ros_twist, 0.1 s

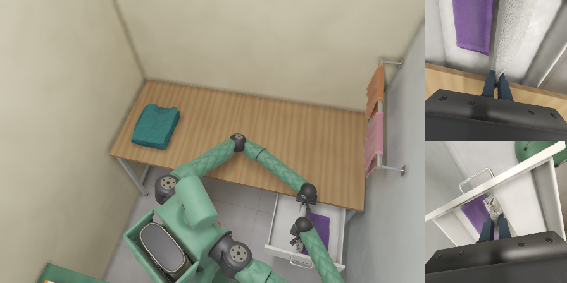R 461 -364 862, -3 -8 -100, -30 95 -6, 10. L 653 -253 863, 10 0 -100, -50 86 -5, 9. Base. Camera -102 -498 2698, 31 44 -84, 72 -69 -10

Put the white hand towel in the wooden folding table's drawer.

right_twist: {linear: {x: -0.005, y: 0.000, z: -0.171}, angular: {x: 0.00, y: 0.00, z: 0.00}}
right_gripper: {position: 0.005}
left_twist: {linear: {x: 0.000, y: 0.002, z: -0.173}, angular: {x: 0.00, y: 0.00, z: 0.00}}
left_gripper: {position: 0.007}
cmd_vel: {linear: {x: 0.000, y: 0.000}, angular: {z: 0.00}}
